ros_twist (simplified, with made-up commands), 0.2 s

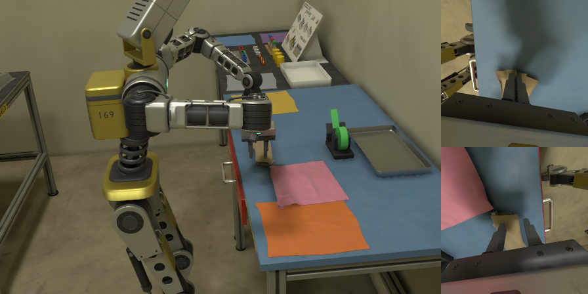R 391 53 920, 1 21 -98, -100 8 0, 37. L 405 247 901, 0 -17 -99, 100 0 0, 2. Base. Camera 198 -1478 1713, 4 90 -44, 100 -7 -6

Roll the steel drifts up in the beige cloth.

right_twist: {linear: {x: -0.015, y: 0.024, z: -0.038}, angular: {x: -0.16, y: 0.01, z: -0.03}}
right_gripper: {position: 0.037}
left_twist: {linear: {x: 0.000, y: 0.000, z: 0.000}, angular: {x: 0.00, y: 0.00, z: 0.00}}
left_gripper: {position: 0.001}
cmd_vel: {linear: {x: 0.000, y: 0.000}, angular: {z: 0.00}}
